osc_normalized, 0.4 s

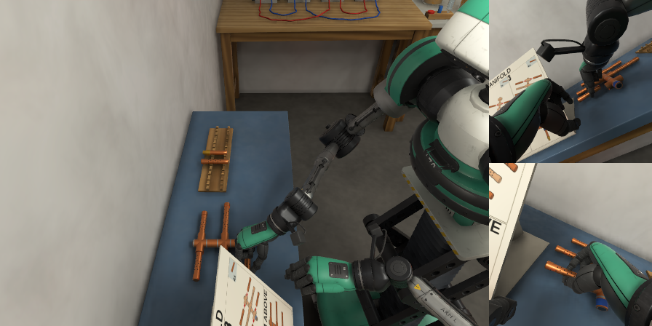R 523 23 28, 19 30 -94, 98 -16 15, 3, tips 15 34 125, 16 59 125, 7 45 63, -10 43 56, -22 42 51. L 414 94 76, 51 -21 -83, -82 15 -54, 20, tips 15 -22 124, 15 -71 126, 6 -43 74, -10 -40 66, -22 -39 60. Base. Camera 570 479 837, -8 -72 -69, -99 14 -3

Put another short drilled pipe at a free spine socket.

[-0.002, -0.007, -0.008, 0.000, 0.000, 0.000, 0.99, 0.000, 0.000, 0.000, 0.000, 0.000, 0.000, 0.000, 0.000, 0.000, 0.000, 0.000, 0.000, 0.000, 0.000, 0.000, 0.000, 0.000, 0.000, 0.000, 0.000, 0.000, 0.59, 0.000, 0.000, 0.000, 0.000, 0.000, 0.000, 0.000, 0.000, 0.000, 0.000, 0.000, 0.000, 0.000, 0.000, 0.000, 0.000, 0.000, 0.000]
